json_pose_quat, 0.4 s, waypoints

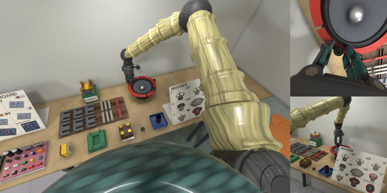R 854 -150 132, 0 0 -100, -84 54 0, 37. Base. Head -19 52. Camera 121 -26 848, 58 -20 -79, -33 -94 0
{"arm": {"position": [0.854, -0.150, 0.132], "rotation": [0.000, 0.479, -0.878, 0.002], "gripper": 0.037}, "base": [0.000, 0.000, 0.000], "head": [-0.334, 0.908]}

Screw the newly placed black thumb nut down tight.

{"arm": {"position": [0.854, -0.151, 0.132], "rotation": [0.001, 0.793, -0.609, 0.002]}}
